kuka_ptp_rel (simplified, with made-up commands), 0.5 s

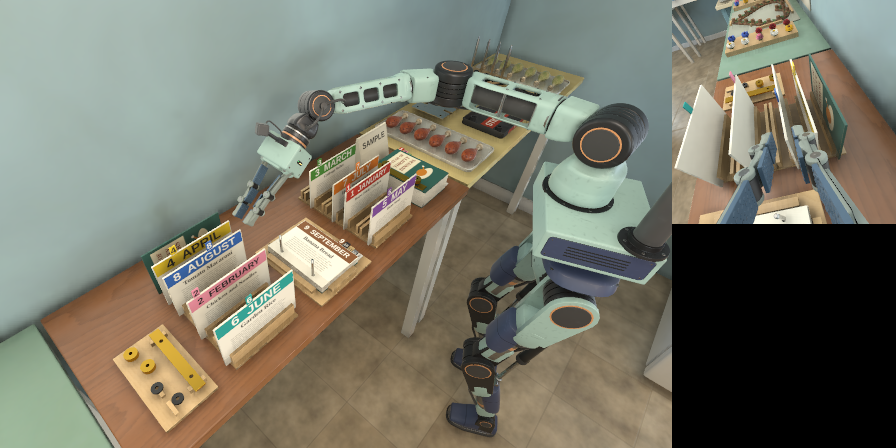R joints 25 90 90 73 114 -43 -31, 710 319 165, 29 73 -62, 93 -37 0, 24. Torso joints 431. Base. Camera 317 851 744, 24 -68 -69, -94 -35 2

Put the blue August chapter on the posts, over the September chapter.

PTP_REL {A1 -1.71, A2 1.15, A3 -0.56, A4 -1.81, A5 -0.41, A6 0.80, A7 -0.69}
